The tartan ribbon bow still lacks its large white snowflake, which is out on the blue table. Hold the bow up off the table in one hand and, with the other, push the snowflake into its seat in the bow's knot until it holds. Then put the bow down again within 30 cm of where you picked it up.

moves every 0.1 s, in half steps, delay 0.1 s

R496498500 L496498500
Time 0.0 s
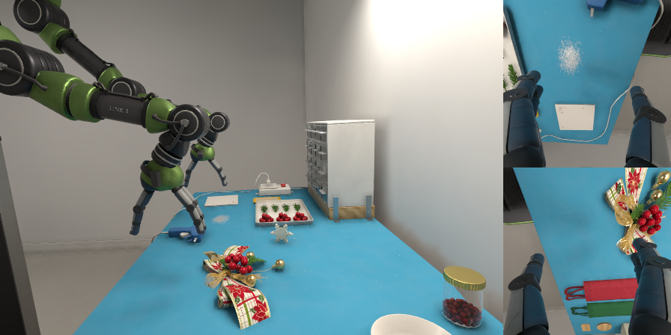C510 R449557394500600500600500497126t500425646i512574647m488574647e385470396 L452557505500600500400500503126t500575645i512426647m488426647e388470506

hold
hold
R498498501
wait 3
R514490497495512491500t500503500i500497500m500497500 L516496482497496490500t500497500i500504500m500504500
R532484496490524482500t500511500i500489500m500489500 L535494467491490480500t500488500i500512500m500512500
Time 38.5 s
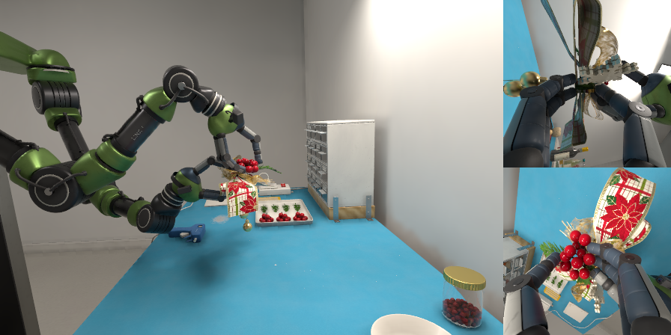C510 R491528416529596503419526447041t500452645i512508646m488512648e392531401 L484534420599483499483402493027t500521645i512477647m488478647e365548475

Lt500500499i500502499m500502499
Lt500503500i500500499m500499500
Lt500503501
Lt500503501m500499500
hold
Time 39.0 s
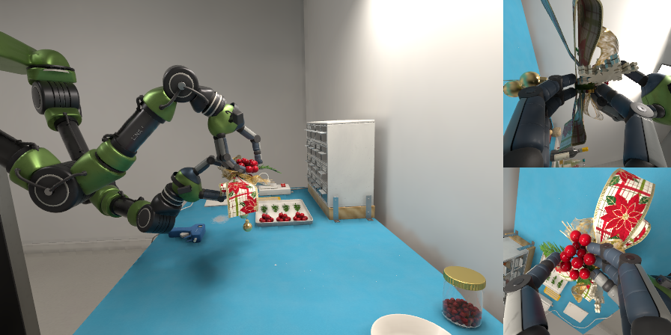C510 R491528416529596503419526447041t500452645i512508646m488512648e392531401 L484534420599483499483402493030t500523645i512476646m488477647e365548475

L498498501500500504500t500502500i500500501m500499500
L500496500501500511500
L500496500502500512500t500502500
hold
Rt500512500i500495498m500490496
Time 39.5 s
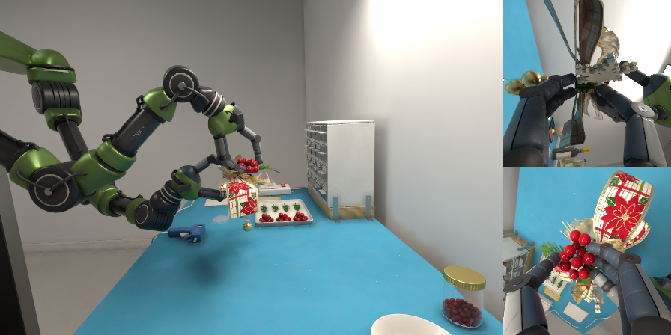C510 R491528415529596503419526447041t500452645i512508646m488512648e392531401 L484534420599487499487401492031t500524645i512476647m488476647e363549475

Rt500514499m500489495 Lt500502501
Ri500494497
hold
hold
Lt500502500
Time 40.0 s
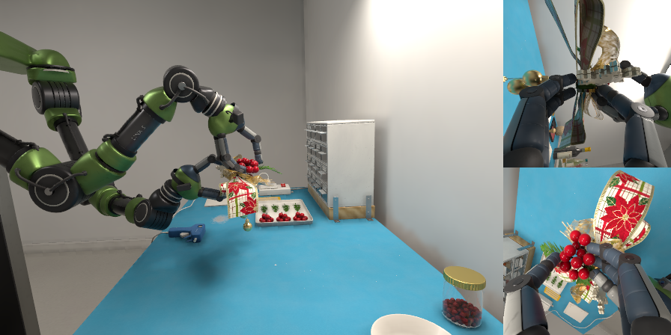C510 R492528415529596503419526447040t500452645i512508646m488511647e392531401 L484534420599488499488401492032t500525646i512476647m488476647e363549476

hold
hold
hold
Lt500496501i500506500m500506500
hold
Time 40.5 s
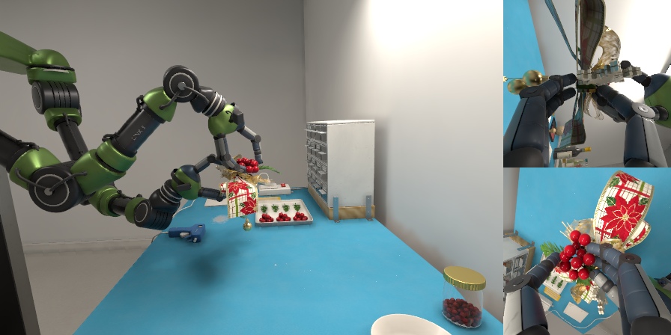C510 R491528415529596503419526447040t500452645i512508646m488511647e392531401 L484534420599488499488401492032t500525645i512476647m488476647e363549476

Lt500496500i500503499
Lt500501500i500501499m500506500
Lm500507499
Lt500496499i500505499m500503499
Lt500494499m500503499
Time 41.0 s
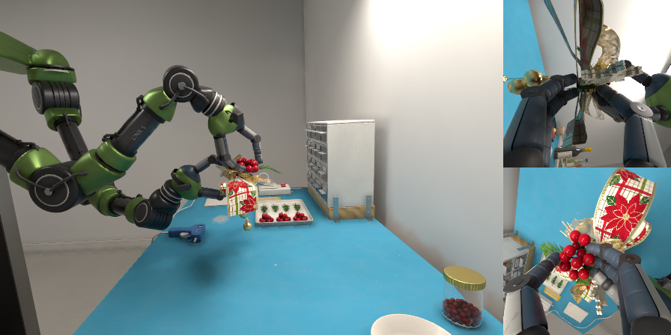C510 R491528416529596503419526447040t500452645i512507645m488511647e392531401 L485535420599489498489401492027t500524646i512478647m488481648e363549476

Li500505499
Lm500503499
hold
L499496503
hold
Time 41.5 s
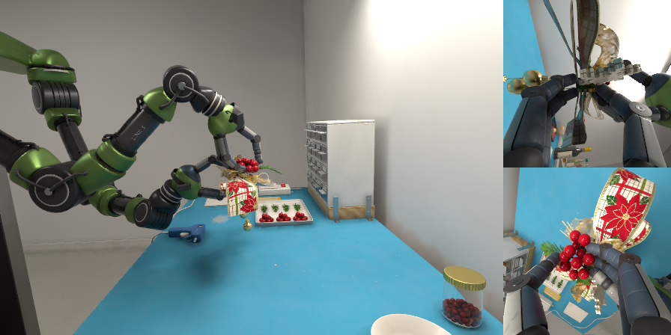C510 R491528416529596503419526447040t500452645i512507645m488511647e392531401 L485534420599489498489401492026t500522646i512478647m488480647e363549476

hold
hold
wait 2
L498496501499492498500t500494498i500506498m500505498
L500496500499484498500t500490497i500510497m500508497
L499498498t500486495i500513496m500511496
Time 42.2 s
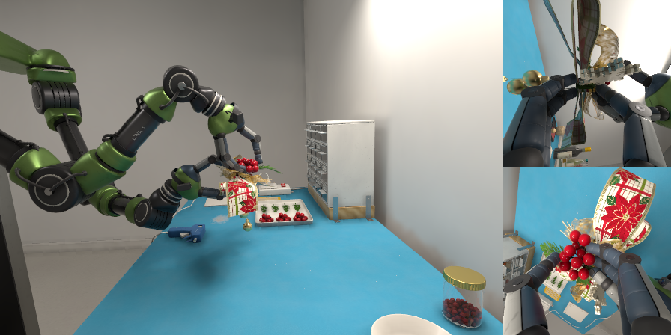C510 R491528416529596503419526447040t500452645i512507645m488511647e392531401 L485534420599489498489401492026t500522646i512478647m488480647e363549475

L498498501500490500500
L498498501
hold
hold
hold
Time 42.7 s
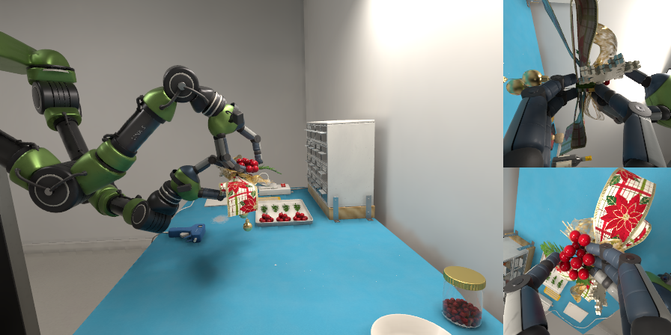C510 R491528416529596503419526447040t500452645i512507645m488511647e392531401 L485534420599488506489401491023t500520645i512478647m488481646e365547473

Lt500492497i500510497m500506498
Lt500499500i500503499m500500499
Lt500505501i500499499m500495500
Lt500505501
Rt500510500i500497499m500492497 Lt500505500i500499499m500496500
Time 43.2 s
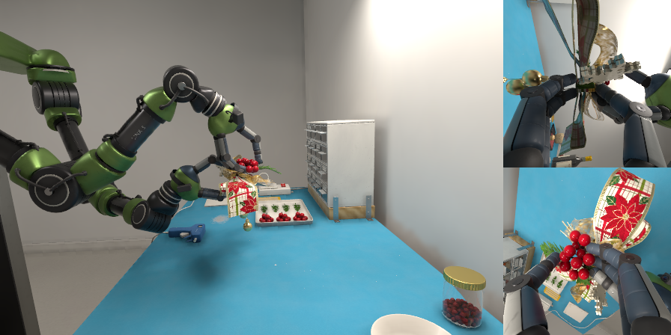C510 R491528416529596503419526447040t500452645i512507645m488511647e392531401 L485534420599488506489401491028t500522645i512476647m488479646e365547473

hold
Rt500512500m500491497 Lm500499500
Rt500513499i500495498m500490496 Lt500503501
Rt500514499m500489496
hold
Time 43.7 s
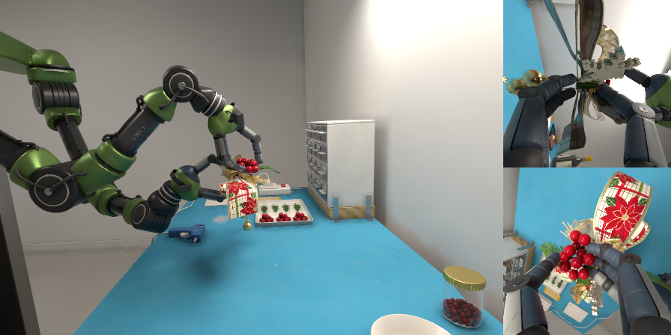C510 R491528416529596504419526447040t500452645i512508645m488511647e392531401 L485534420599488506489401491032t500525645i512476646m488476646e365547473

Li500501500
hold
Lt500503501
Lt500505501i500499500m500499500
hold
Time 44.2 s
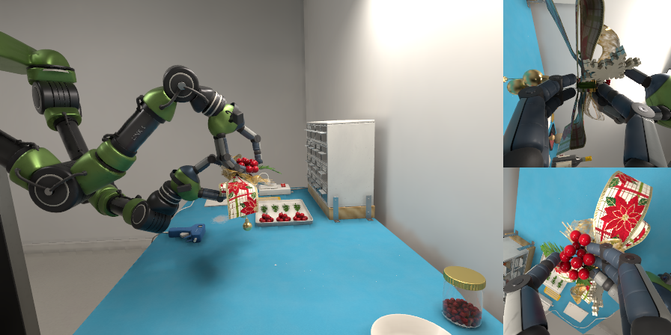C510 R491528416529596504419526447040t500452645i512508646m488511647e392531401 L485534420599488506489401491032t500525645i512477646m488476646e365547473

L497496504497502504500
L496494505494506510500
R496500500501500497500 L494494506495508512500
R496500500504500495500 L494494506499508507500t500504501
R495500498508500493500 L496498505504504500500
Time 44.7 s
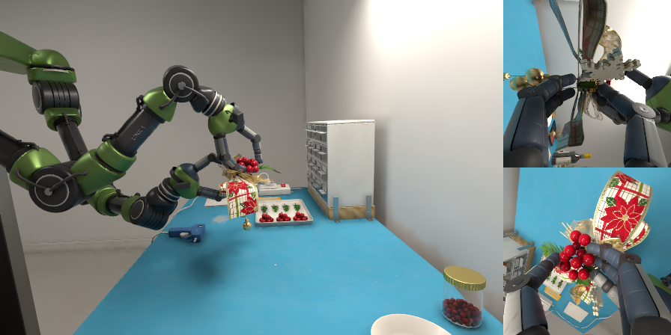C510 R491528416529596504419527447040t500452645i512508645m488511647e392531401 L484534420600493503493400493034t500526645i512475646m488475646e363548474

R495500498510500493500 L499498503507502496500t500504501
R496500497508500493500 L501500502507502496500t500504501
L501498502505500497500
hold
hold
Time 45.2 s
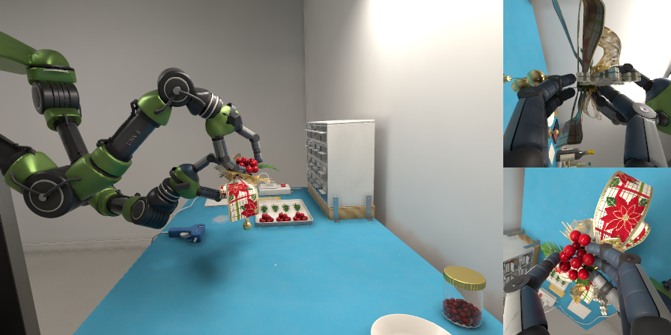C510 R491528415533594509420532449040t500452645i512508645m488511647e390533400 L484534420600491501491401489035t500527646i512475646m488475646e362549476

hold
hold
Lt500503501
hold
R495496503496500497500 L501496502496500497500
R494492506490500494500 L501494502490500494500
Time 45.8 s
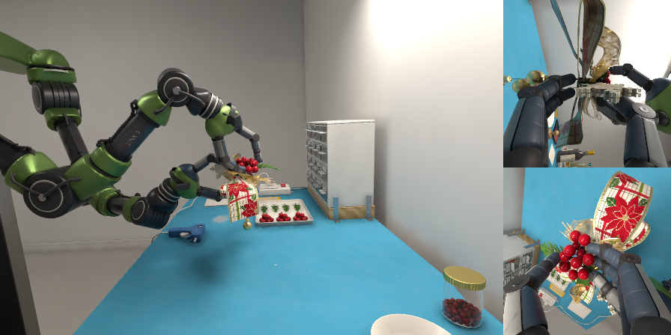C510 R491528415533594509420532449040t500452645i512507645m488511647e390533400 L484534420600491501491401489035t500527646i512475646m488475646e362549476

R492490507485500490500 L501492502484500491500
R493488508483500489500 L501492502478500489500t500502500
R493486508480500488500 L501492502478500489500
R493486508480500488500 L501492502478500489500
R493486508480498488500 L501492502479500491500
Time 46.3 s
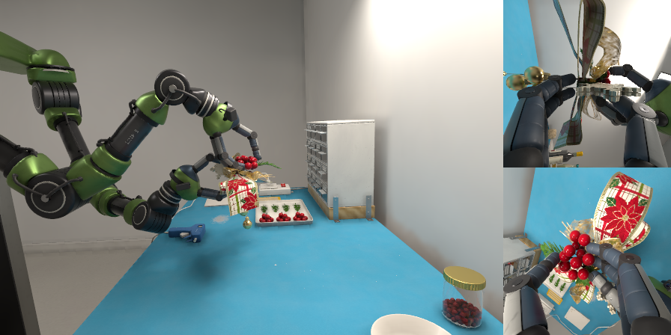C510 R491527416538593500422532446040t500452645i512507645m488510647e388534402 L484534421599486502486401499034t500527646i512475646m488475646e364547473

R493486508480498488500 L501492502479500491500
R492488507481500490500 L500492500484500491500
hold
Lt500501500
Lt500501500
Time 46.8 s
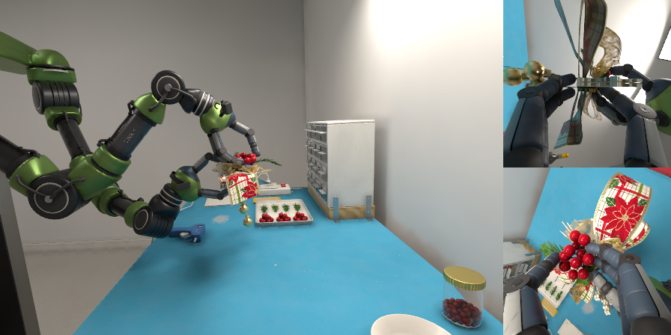C510 R490524417544589488424530442040t500452645i512507645m488510647e387536406 L484532420598479505479403511035t500527645i512475646m488475646e367544470

Lt500501501
hold
Lt500501501
hold
hold
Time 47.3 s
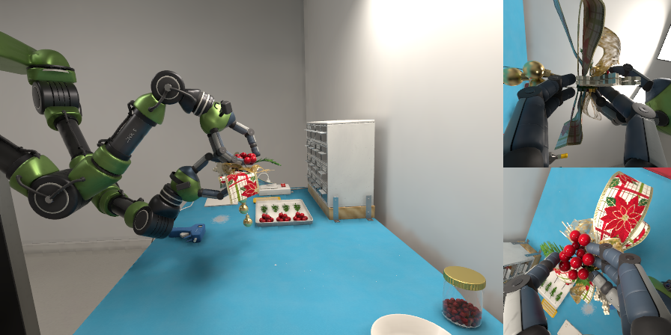C510 R490524416544589488424530442040t500452645i512507645m488510647e387536406 L484532420598479505479403512034t500527646i512475646m488475646e368544470

hold
L502498504
L503498505
L505498504
L506498506
hold
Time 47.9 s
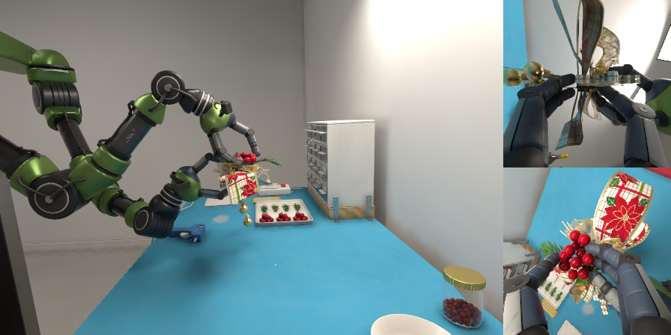C510 R490524417544589488424530442040t500452645i512507645m488510647e387536406 L484532420598479505478403512034t500527646i512475646m488475646e368544470

hold
hold
hold
hold
hold
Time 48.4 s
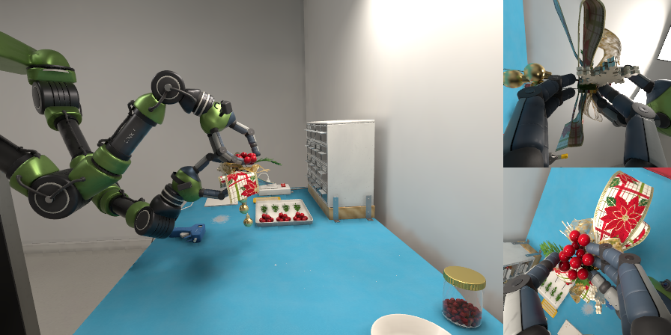C510 R490524417544589488424530443040t500451645i512507645m488510647e387536406 L484532421598479505478403512034t500526645i512475646m488475646e368543470

L501496502499500498500t500501500i500503500m500503500
L503496501497500495500t500501500i500504500m500504500
L504496503498500492500t500501500m500504500
L504498503498498492500t500501500i500504500m500504500
Li500504500m500504500
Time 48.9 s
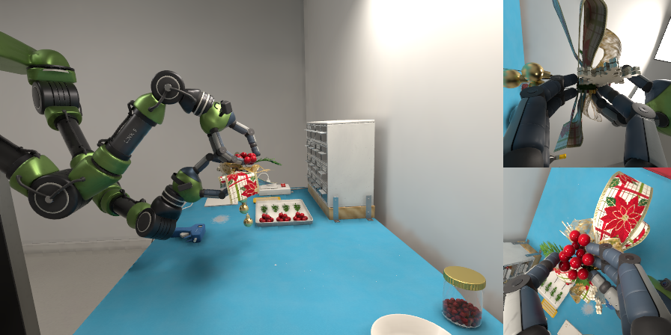C510 R490524417544589488424530442040t500451645i512507645m488510647e387536406 L485532421597476505476404512030t500525645i512478646m488479646e369542469

Li500501500m500504500
L501496502499500498500m500499500
Lt500497500i500502500m500502500
hold
Lm500502499
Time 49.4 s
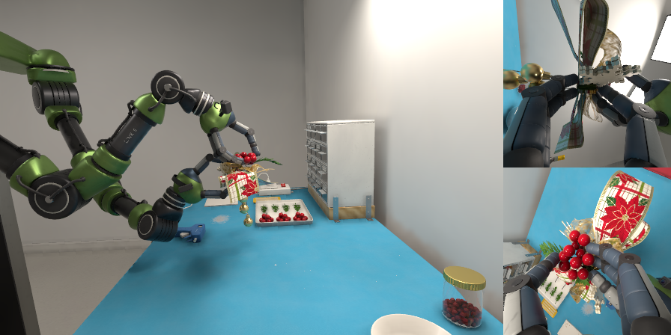C510 R490524417544589488424530442040t500451645i512507645m488510647e387536406 L485532421596474506473404513029t500525645i512479647m488480647e371540468

Li500503499m500503499
Lt500498500
hold
hold
hold
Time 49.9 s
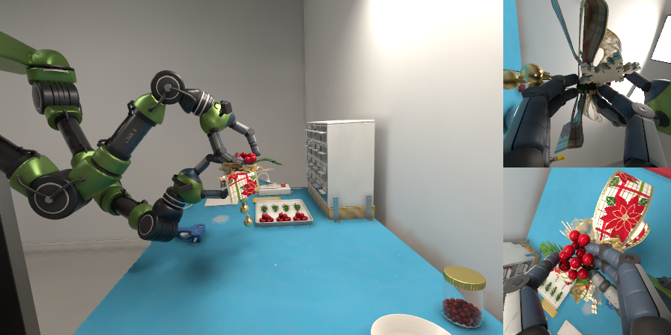C510 R490524417544589488424530442040t500451645i512507645m488510647e387536406 L485532421596474506473404513028t500524645i512479647m488480646e371540468

hold
hold
hold
hold
hold
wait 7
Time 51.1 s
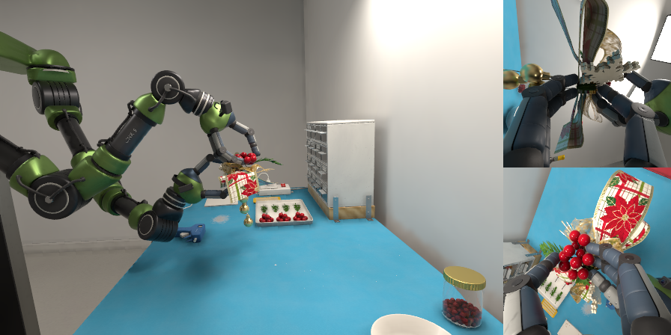C510 R490524417544589488424530442040t500451645i512507645m488510647e387536406 L485532421596474506473404513028t500524645i512479647m488480646e371540468

hold
hold
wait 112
L501496502504500500500
hold
L501498502506498499500
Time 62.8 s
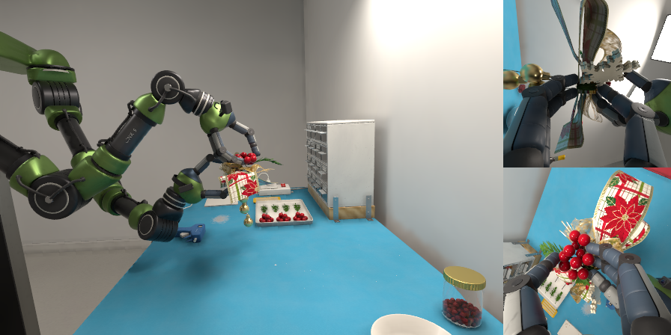C510 R490524417544589488424530442040t500451645i512507645m488510647e387536406 L485532421596474505473404513028t500524645i512479647m488480646e371540468

hold
hold
hold
hold
hold
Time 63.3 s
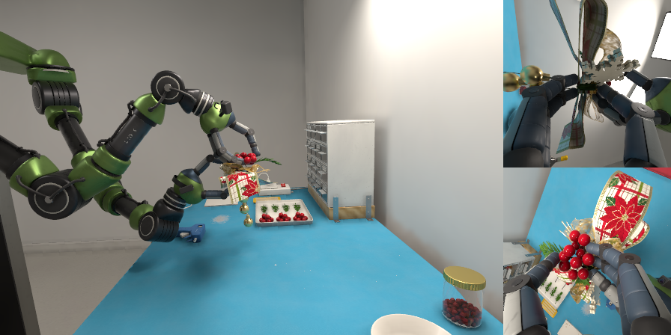C510 R490524416545589488424530442040t500451645i512507645m488510647e387536406 L485533421596473506473404510027t500524645i512480646m488480646e371540468

hold
hold
hold
hold
hold
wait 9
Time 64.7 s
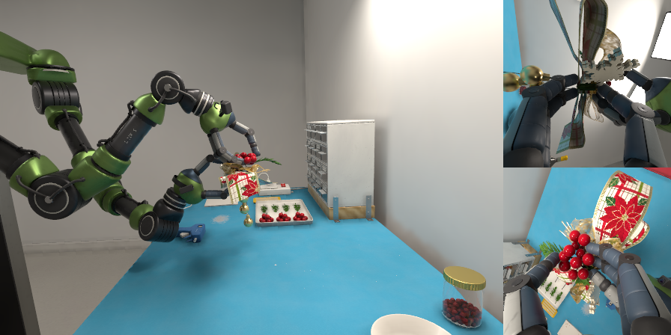C510 R490524416545589488424530442040t500451645i512507645m488510647e387536406 L485533421596473506473404510027t500524645i512480646m488480646e371540468

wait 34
L496496502m500502500
Lt500499500i500500499m500499500
Lt500500501i500498500m500497500
L496496502i500497500m500497500
Lm500497500
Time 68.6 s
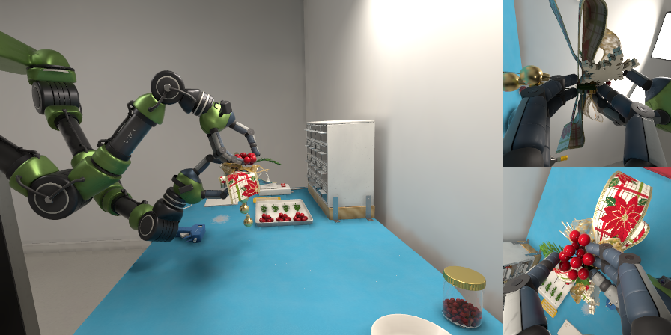C510 R490524417544589488424530442040t500452645i512507645m488510647e386536406 L485532421596473506473404510028t500524645i512478646m488479646e371541468

Lt500502500i500498500
Li500499500
Lt500503500
Lt500503501
L498498501t500503501
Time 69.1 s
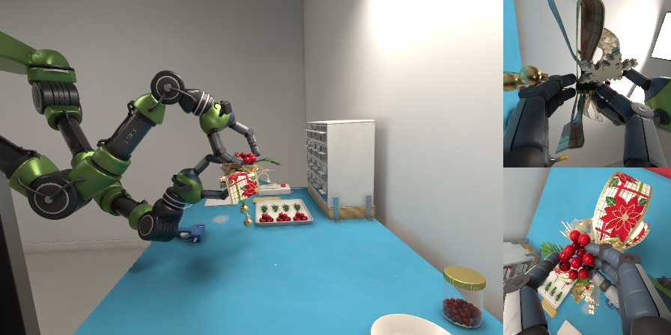C510 R490524417544589488424530442040t500452645i512507645m488510647e386536406 L485532421596473506473404510030t500523645i512476646m488476646e371541468

Lt500504501
L498498501498500501500t500506501i500498500m500498500
R498498501502498499500 L497498499494496501500
L497498499490492503500t500506501
R498500501504498498500 L497498499494492501500
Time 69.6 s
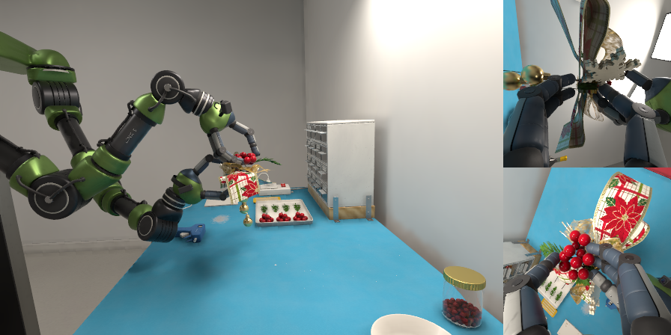C510 R490524417544589488424530442040t500452645i512507645m488510647e387536406 L485533421596474506473404510034t500526645i512475646m488475646e371540468

R497500499 L498496501
hold
R496498502502500499500
R496498502
Lt500502500
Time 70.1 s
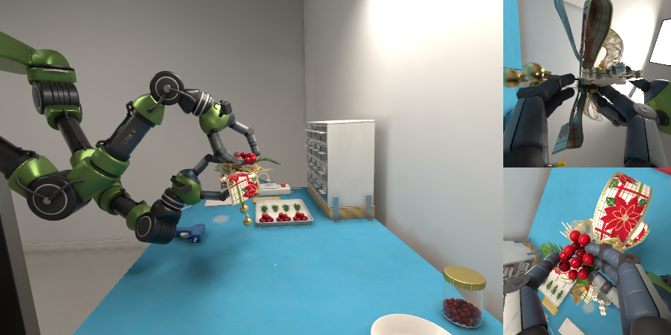C510 R490524417545589490425532442040t500452645i512507645m488510647e386536405 L484533420596474510473404512037t500528646i512474646m488474647e372538466

hold
hold
hold
Lt500501501
hold
R496500502502498499500 L499496503502500499500
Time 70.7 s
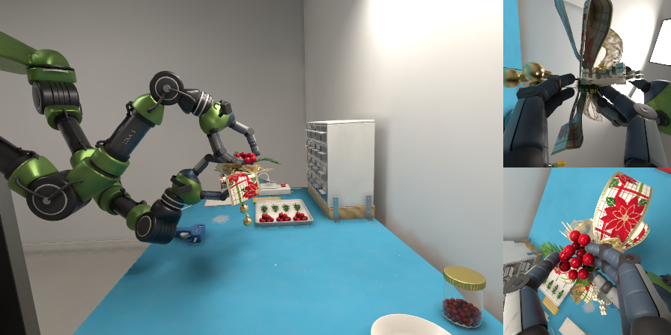C510 R490524416545589491425532443040t500452645i512507645m488510647e386536405 L484533420596474510473404512036t500528645i512474646m488474647e372538466

L499496503504500498500
R496500500504498498500
R496498500504498495500 L500496504504498500500
L501496506
R496498500504500495500 L499496507502498504500
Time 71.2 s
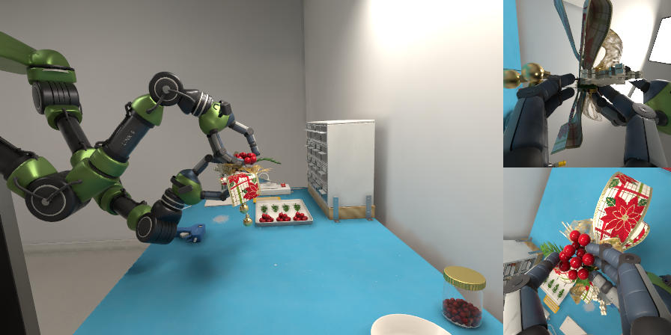C510 R490524416546588493426534443040t500452645i512507645m488510647e386537404 L484532420596473510472404510036t500527646i512474646m488474647e372538466

R496500500502500499500
L501498506t500501500
hold
hold
hold
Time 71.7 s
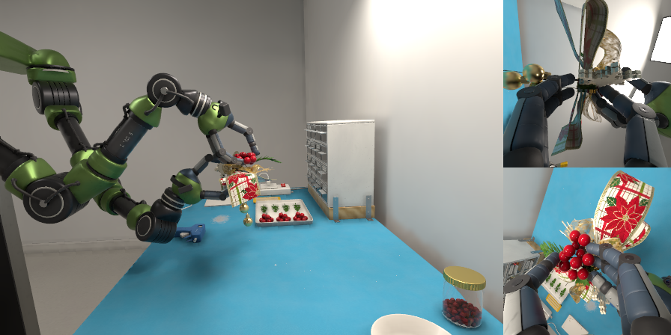C510 R490524416547588494426536443040t500452645i512507645m488510647e385538404 L484532421596474510473404509035t500526645i512474646m488474647e371539466

L500496504500498500500
Li500502500m500502500
Li500505500m500505500
Lt500501500
Li500505500m500505500
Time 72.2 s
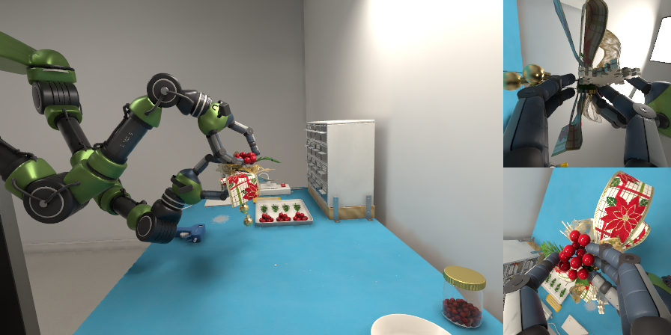C510 R490524416547588494426536443040t500452645i512507645m488510647e385538404 L484532421596474511473404509034t500526645i512476646m488476647e372539466

Li500505500m500505500
Li500505500m500505500
Li500499500m500505500
Lt500499500i500502499m500502499
Lt500497500i500503499m500502499
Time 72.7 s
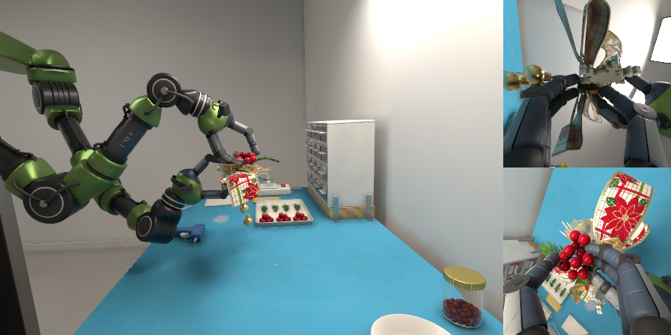C510 R490524416547588494426536443040t500452645i512507645m488510647e385538404 L485533421596474511473404509029t500527645i512480647m488481647e372539466

hold
hold
Lm500503499
hold
hold
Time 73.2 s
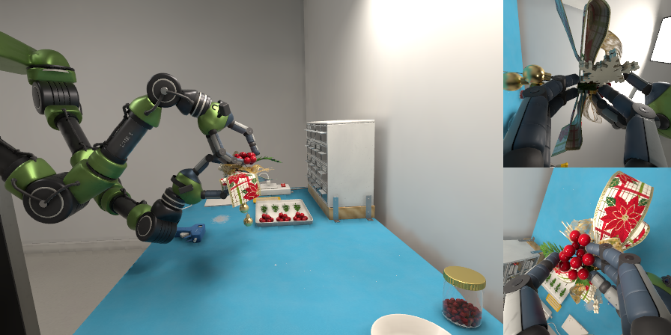C510 R490524416547588494426536443040t500452645i512507645m488510647e385538404 L485532421596474511473404509028t500526645i512480647m488481647e372539466

hold
hold
hold
hold
hold
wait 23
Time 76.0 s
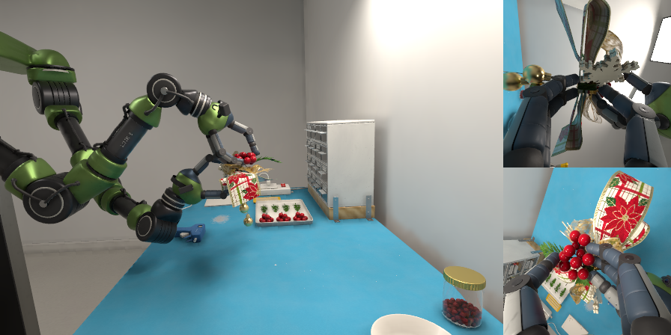C510 R490524416547588494426536443040t500452645i512507645m488510647e385538404 L485533421596474511473404509028t500526645i512480647m488481647e372539466

hold
hold
hold
hold
hold
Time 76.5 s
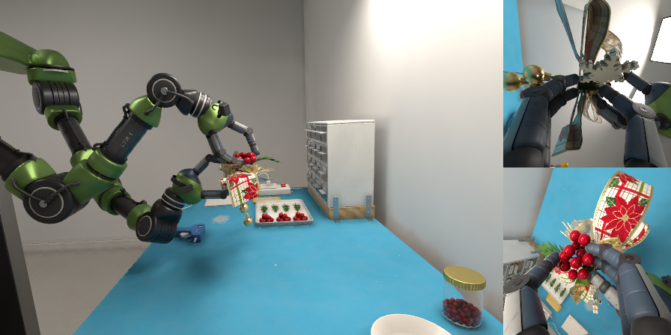C510 R490524416547588494426536443040t500452645i512507645m488510647e385538404 L485533421596474511473404509028t500526645i512480647m488481646e372539466

hold
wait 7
Lt500496499i500504499m500504499
Lt500492498i500507498m500507498
Lt500486495i500512496m500511496
Lm500512496
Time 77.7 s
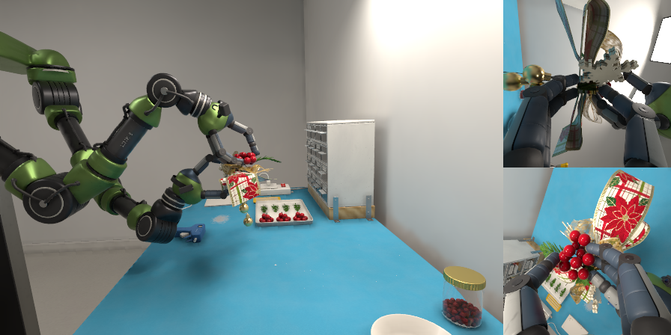C510 R490524416547588494426536443040t500452645i512507645m488510647e385538404 L485532421596475511474404509027t500525645i512481646m488481646e372539466

Lt500487496i500512496
hold
hold
hold
hold
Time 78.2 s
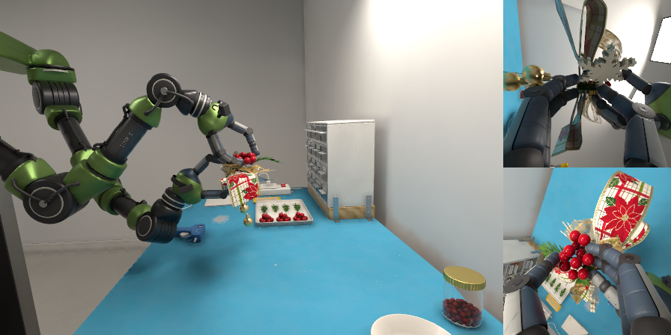C510 R490524416547588494426536443040t500452645i512507645m488510647e385538404 L485532421596475511474404509025t500523644i512481646m488481646e372539466

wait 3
Li500511497m500511497
Lt500493499i500506498m500505498
Lt500500501i500498500m500498500
Lt500502501i500495500m500494500
Lt500502501i500494500m500494500
Li500495500m500495500
Lt500503501i500498500m500498500
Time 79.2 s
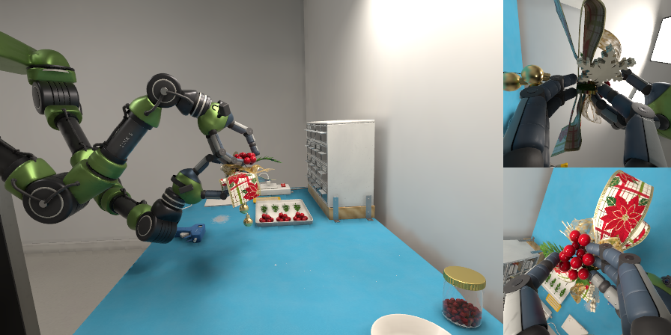C510 R490525416547588494426536443040t500452645i512507645m488510647e385538404 L485532421596474511474404509030t500524645i512477647m488477646e372539466

hold
Lt500504501
hold
hold
hold
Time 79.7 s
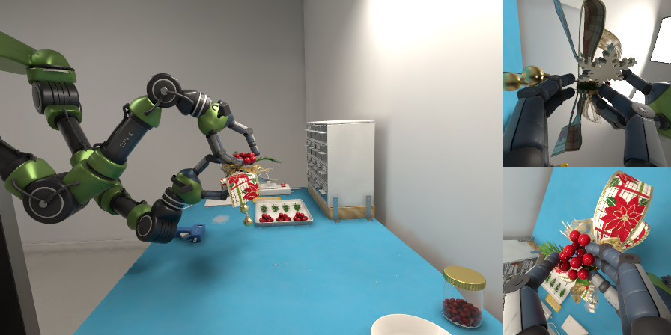C510 R490525416547588494426536443040t500452645i512507645m488510647e385538404 L485532421596474511473404509033t500525645i512474647m488475646e372539466

Lt500504501
L497496504t500504502
Lt500505502
hold
hold
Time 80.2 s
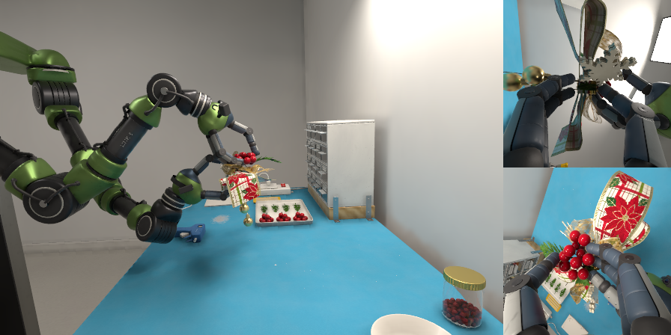C510 R490524416547588494426536443040t500452645i512507645m488510647e385538404 L485533421596475511474404509034t500525646i512474647m488475646e372539466

hold
hold
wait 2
L497494504
L496494502t500504500
L495492503
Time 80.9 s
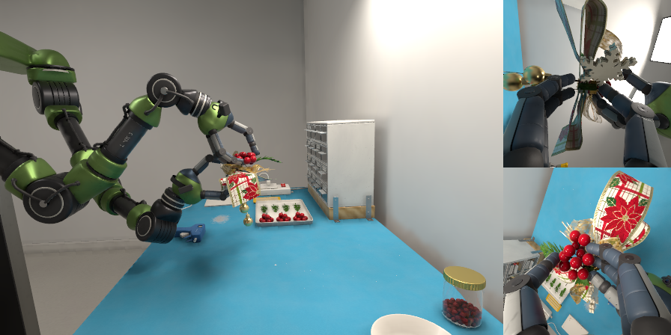C510 R490524416547588494426536443040t500452645i512507645m488510647e385538404 L484532421596474511474404508034t500526646i512474647m488475646e372539466

L496494502
L496494502
Lt500504501
hold
hold
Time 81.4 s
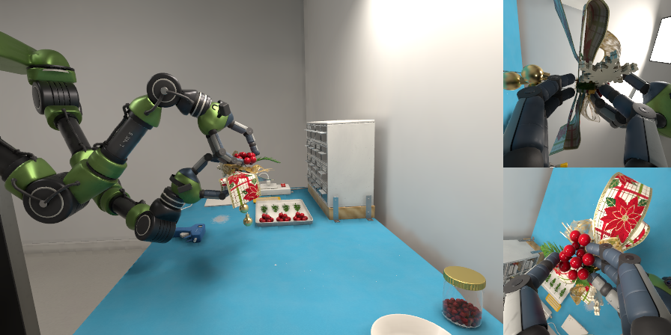C510 R490524416547588494426536443040t500452645i512507645m488510647e385538404 L484532421596474511473404509035t500527645i512474647m488475646e371539467

hold
Lt500503501
L499496503502500499500t500499500i500501500
L499496503504500500500t500497499i500503499m500502499
L499494503508500498500t500497499m500502500
